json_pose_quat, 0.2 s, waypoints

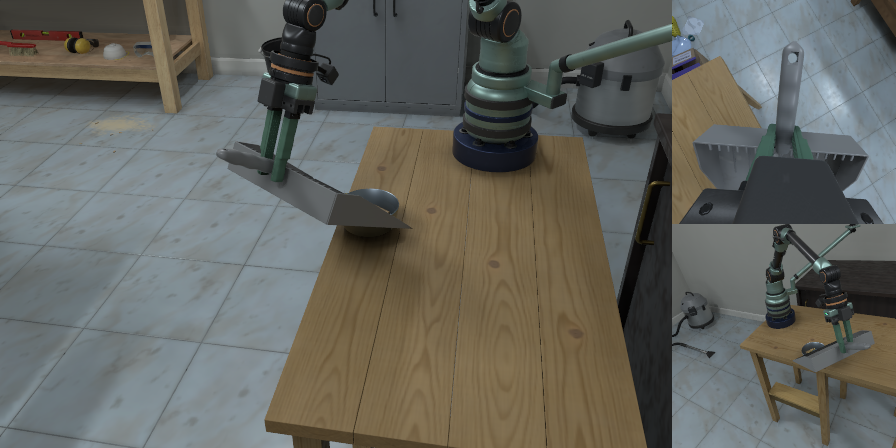R 577 100 942, 36 6 -93, 17 -98 0, 22. Camera 961 906 1427, -44 -71 -55, -84 55 -4
{"arm": {"position": [0.577, 0.100, 0.942], "rotation": [0.016, -0.979, -0.086, -0.187], "gripper": 0.022}}

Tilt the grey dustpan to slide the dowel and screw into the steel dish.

{"arm": {"position": [0.572, 0.099, 0.949], "rotation": [0.019, -0.976, -0.085, -0.199], "gripper": 0.001}}
